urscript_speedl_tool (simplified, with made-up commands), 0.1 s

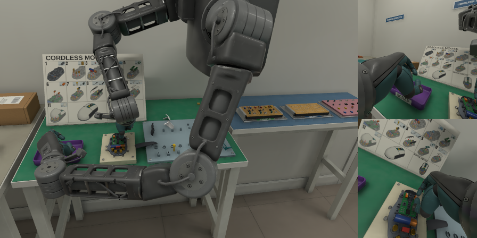R -190 555 818, -12 99 11, -5 -11 99, 1, tips 18 33 107, 19 56 109, 7 44 66, -10 41 59. L -341 501 687, 8 53 85, 76 51 -40, 5, tips 17 -33 106, 18 -61 108, 7 -43 74, -10 -40 66. Base. Camera 587, 2 50 87, 100 -5 0

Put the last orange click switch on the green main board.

right: speedl(in_tool([0.001, 0.003, 0.011, 0.00, 0.00, 0.00]), a=5)
right: rq_move(255)
right: set_thumb([0.000, 0.000, 0.000])
right: set_index([0.000, 0.000, 0.000])
right: set_middle([0.000, 0.000, 0.000])
right: set_ring([0.000, 0.000, 0.000])
left: speedl(in_tool([0.000, 0.000, 0.000, 0.00, 0.00, 0.00]), a=5)
left: rq_move(241)
left: set_thumb([0.000, 0.000, 0.000])
left: set_index([0.000, 0.000, 0.000])
left: set_middle([0.000, 0.000, 0.000])
left: set_ring([0.000, 0.000, 0.000])
set_base([0.000, 0.000, 0.00])
